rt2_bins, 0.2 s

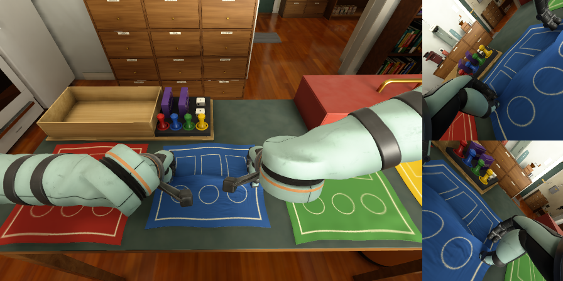R 498 -94 17, -2 0 -100, 100 -4 -2, 27, tips 13 21 104, 18 59 105, 4 62 105. L 494 97 12, 3 0 -100, -100 4 -3, 0, tips 14 -41 101, 17 -51 105, 4 -49 104. Base. Head 0 28. Camera 266 0 402, 67 0 -75, 0 -100 0

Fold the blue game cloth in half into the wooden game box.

0 128 128 128 128 128 128 154 128 124 129 128 131 128 128 129 128 128 128 128 128 128 128 255 128 128 128 128 128 128 128 128 128 128 128 128 128 128
